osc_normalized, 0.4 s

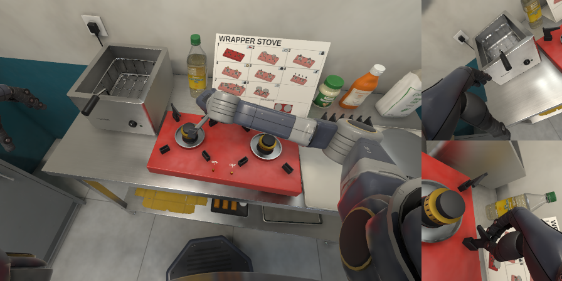R 560 -68 129, 27 -30 -91, 84 53 8, 0, tips 15 39 123, 24 54 125, 6 53 125, -10 43 56, -22 41 51. L 421 381 312, 0 0 -100, -98 20 0, 96, tips 15 12 123, 21 -106 124, 4 -106 125, -13 -107 122, -28 -104 102. Base. Head -7 57. Camera 102 -7 666, 54 -7 -84, -12 -99 0

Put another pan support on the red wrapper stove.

[-0.001, -0.002, -0.003, 0.000, 0.000, 0.000, 0.88, -0.034, -0.250, 0.133, 0.031, 0.152, 0.062, 0.015, 0.148, 0.076, 0.000, 0.000, 0.000, 0.000, 0.000, 0.000, 0.000, 0.000, 0.000, 0.000, 0.000, 0.000, -1.00, 0.000, 0.000, 0.000, 0.000, 0.000, 0.000, 0.000, 0.000, 0.000, 0.000, 0.000, 0.000, 0.000, 0.000, 0.000, 0.000, 0.000, 0.000, 0.000, 0.000]
